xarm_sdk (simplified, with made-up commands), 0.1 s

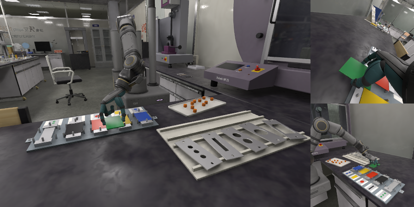R 530 -212 864, 34 0 -94, 0 -100 0, 35, tips 13 7 105, 13 71 105, 6 38 53. Base. Camera 1055 -261 1112, -87 34 -35, 37 93 -1
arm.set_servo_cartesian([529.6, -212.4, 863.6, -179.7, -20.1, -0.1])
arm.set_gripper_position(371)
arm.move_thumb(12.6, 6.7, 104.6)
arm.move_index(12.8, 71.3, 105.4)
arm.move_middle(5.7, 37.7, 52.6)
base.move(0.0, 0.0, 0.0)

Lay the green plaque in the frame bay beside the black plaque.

arm.set_servo_cartesian([501.8, -284.6, 864.4, -179.9, -20.1, 0.0])
arm.set_gripper_position(208)
arm.move_thumb(13.6, 19.9, 103.8)
arm.move_index(13.9, 56.7, 104.4)
arm.move_middle(5.7, 37.8, 52.5)
base.move(0.0, -0.2, 0.0)
